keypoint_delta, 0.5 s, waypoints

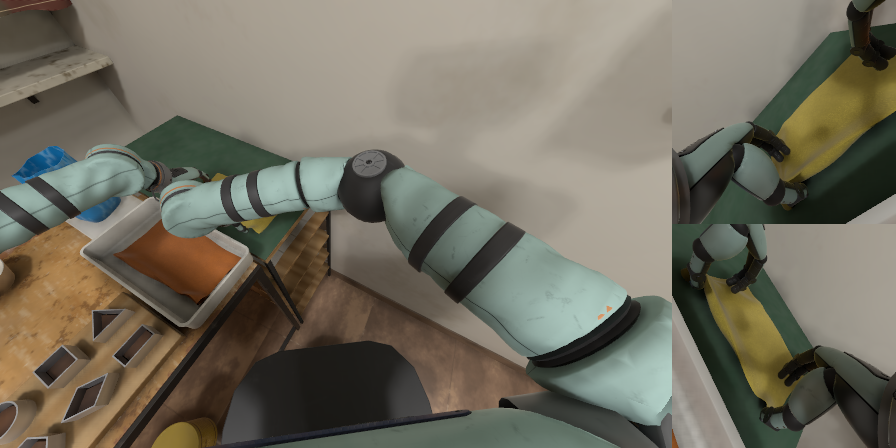R -205 461 316, 7 100 1, 21 -3 98, 40, tips 13 13 104, 18 66 105, 3 65 105. L -351 462 395, -5 100 4, -35 2 -94, 40, tips 12 -13 105, 18 -66 106, 3 -66 105. Base. Camera 496, 2 83 55, 100 -2 0

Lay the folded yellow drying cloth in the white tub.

R500523501500501495502500504t500499500i500500500m500500500 L507523497498499496501499505t500500500i500500500m500500500 B500500500
